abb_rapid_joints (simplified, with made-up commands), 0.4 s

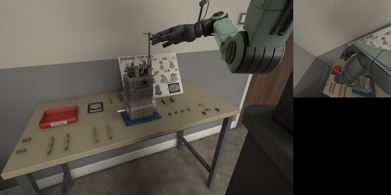R joints 4 9 98 72 -93 14, 506 222 1151, -51 81 -28, 86 49 -14, 69, tips 19 12 149, 30 100 150, 9 101 150, -13 49 79. Torso joints 828. Base. Camera -214 221 1218, 89 7 -45, 8 -100 -1
MoveAbsJ [4.0,9.2,98.4,71.9,-93.1,14.0], v10, fine, tool0;
g_MoveTo 69.2;
Set_thumb [19.0,12.2,148.5];
Set_index [30.5,100.2,150.2];
Set_middle [8.5,100.8,150.1];
Set_ring [-13.3,48.6,79.2];
Set_torso [828.4];
Set_base [0.0,0.0,0.0];

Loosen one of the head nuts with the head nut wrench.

MoveAbsJ [-2.0,8.1,121.0,47.1,-96.7,27.1], v300, fine, tool0;
g_MoveTo 69.4;
Set_thumb [19.1,12.0,148.5];
Set_index [30.4,100.0,150.2];
Set_middle [8.5,101.0,150.1];
Set_ring [-13.3,48.5,79.0];
